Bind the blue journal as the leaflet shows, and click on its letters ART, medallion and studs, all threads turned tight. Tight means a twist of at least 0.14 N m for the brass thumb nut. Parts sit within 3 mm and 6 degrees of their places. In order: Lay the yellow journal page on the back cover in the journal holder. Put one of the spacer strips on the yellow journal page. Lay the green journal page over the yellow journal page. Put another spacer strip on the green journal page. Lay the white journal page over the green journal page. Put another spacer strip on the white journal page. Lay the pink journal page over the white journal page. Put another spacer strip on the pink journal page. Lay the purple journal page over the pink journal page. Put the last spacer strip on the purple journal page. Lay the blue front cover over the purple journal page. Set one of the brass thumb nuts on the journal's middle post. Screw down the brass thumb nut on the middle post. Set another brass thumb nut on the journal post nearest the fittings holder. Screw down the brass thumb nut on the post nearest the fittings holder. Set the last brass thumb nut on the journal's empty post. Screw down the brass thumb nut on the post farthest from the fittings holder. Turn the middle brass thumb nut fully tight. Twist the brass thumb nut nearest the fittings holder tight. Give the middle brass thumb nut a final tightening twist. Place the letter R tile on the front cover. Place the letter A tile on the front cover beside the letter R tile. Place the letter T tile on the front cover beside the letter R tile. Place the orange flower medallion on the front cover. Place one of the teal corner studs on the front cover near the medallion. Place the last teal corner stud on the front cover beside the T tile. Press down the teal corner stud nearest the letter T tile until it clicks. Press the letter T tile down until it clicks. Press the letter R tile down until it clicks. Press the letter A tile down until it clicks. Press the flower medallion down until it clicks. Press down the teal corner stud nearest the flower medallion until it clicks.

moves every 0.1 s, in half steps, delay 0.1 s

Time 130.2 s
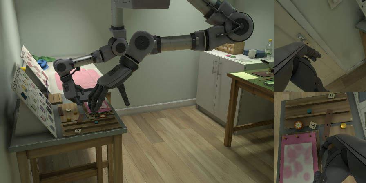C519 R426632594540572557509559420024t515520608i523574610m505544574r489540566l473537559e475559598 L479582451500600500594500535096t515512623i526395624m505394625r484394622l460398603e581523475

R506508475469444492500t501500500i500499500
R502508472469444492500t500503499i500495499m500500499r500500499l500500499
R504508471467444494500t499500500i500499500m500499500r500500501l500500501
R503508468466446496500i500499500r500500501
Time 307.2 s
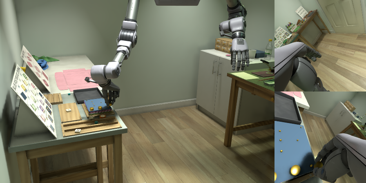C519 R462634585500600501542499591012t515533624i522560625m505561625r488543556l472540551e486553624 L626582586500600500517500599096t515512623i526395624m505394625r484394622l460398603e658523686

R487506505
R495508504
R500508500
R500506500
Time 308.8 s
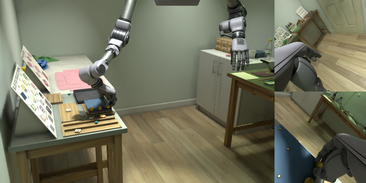C519 R461637586500600500598500520012t515533624i522560626m505561625r488543555l472540551e473553636 L626582586500600500517500599096t515512623i526395624m505394625r484394622l460398603e658523686

R503502502498616499500t502514496i499491497
R502502501498616499500
R503502500498618499500
R503500500497616500500
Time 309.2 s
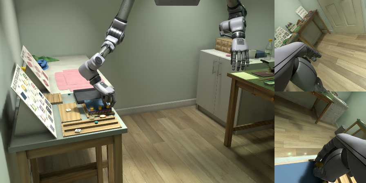C519 R461637586501600500585500447012t515533625i522559625m505561625r488543555l472540551e468552661 L626582586500600500517500599096t515512623i526395624m505394625r484394622l460398603e658523686

R503502500497614500500
R503502500497610500500
R501500498497602500500
R501500498497594500500
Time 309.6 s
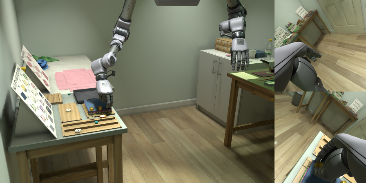C519 R461637585501600500512499401012t515533625i522559625m505561624r488543555l472540551e480553676 L626582586500600500517500599096t515512623i526395624m505394625r484394622l460398603e658523686

R500500500499588502500
R501500498500582503500
R501502498500582503500
R501502498500586503500
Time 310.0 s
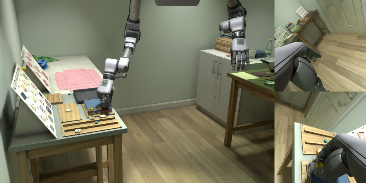C519 R461637585501600500459500409012t515533625i522559625m505561625r488543555l472540551e496556677 L626581586500600500517500599096t515512623i526395624m505394625r484394622l460398603e657523686

R501500498500592503500
R498502499500596503500
R498502499500606503500
R498500499500614503500
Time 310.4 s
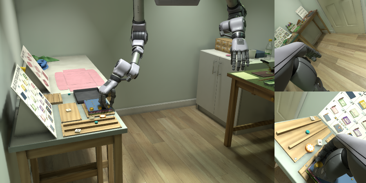C519 R461637584500600500409500459012t515533625i522559625m505560624r488543555l472540551e506558667 L626582586500600500517500599096t515512623i526395624m505394625r484394622l460398603e657523686

R498500499502616501500
R497500500502616501500
R497500500504618501500
R497500500504618501500
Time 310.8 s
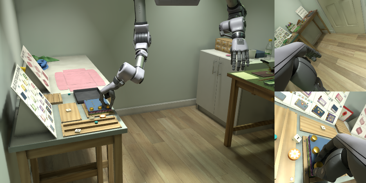C519 R461637584500600500410500544012t515533625i522559625m505560624r488543555l472540551e507559646 L626582586500600500517500599096t515512623i526395624m505394625r484394622l460398603e657523686

R498500503503616500500
R498500503503612500500t503515495m500494498
R499500502503596500500
R500500503503574500500
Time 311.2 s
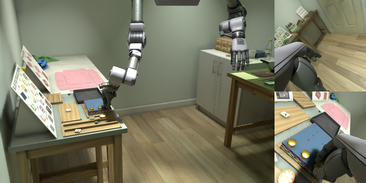C519 R460637585500600500468500595012t515533625i522559625m505561625r488543555l472540551e498556628 L626582586500600500517500599096t515512623i526395624m505394625r484394622l460398603e658523686

R500500503504544498500
hold
hold
R500500503500500500500
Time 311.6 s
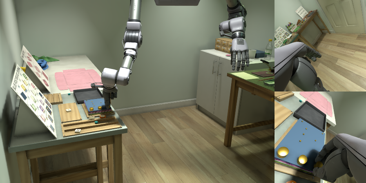C519 R460637585501600502487499599012t515533625i522559625m505560625r488543555l472540551e495554624 L626582586500600500517500599096t515512623i526395624m505394625r484394622l460398603e658523686

hold
Rt501508498i500496499m500497499
R500500500t500501500i500501500m500500501
Rt500499500m500501500
hold
Rt500499500i500501500m500501500
Rm500501500
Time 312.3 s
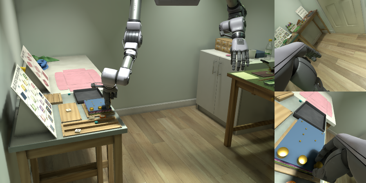C519 R460637585501600502487499599017t515530625i522561626m505562625r488543555l472540551e495554624 L626582586500600500517500599096t515512623i526395624m505394625r484394622l460398603e658523686

Rt500497500i500503500m500503500
Ri500503499m500504499
Rt500499500i500502500m500502500r500500501
Ri500502500m500499500r500498505l500499504
R500498500500484500500t500499499i500503500m500501500r500497506
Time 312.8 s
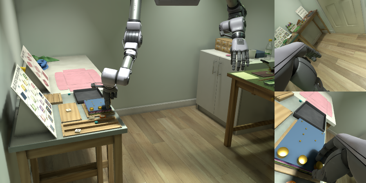C519 R460637585501600502487499599022t515528625i522564625m505565625r488542557l472540552e495554624 L626582586500600500517500599096t515512623i526395624m505394625r484394622l460398603e658523686

R500496500500456500500i500502500m500501500r500498507l500499505
R503496500498428499500r500499506l500499504
R504494498498404499500r500500504l500499504
R503494500497388500500
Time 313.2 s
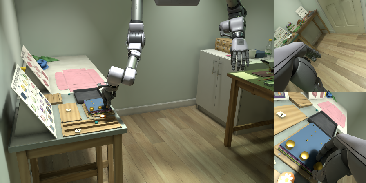C519 R460636584501600501433500574024t515527624i522566625m505566625r489540565l473538558e502557634 L626582586500600500517500599096t515512623i526395624m505394625r484394622l460398603e658523686

R503496500497384500500
R502498501499386502500
R502498501497384500500
R503500502497384500500
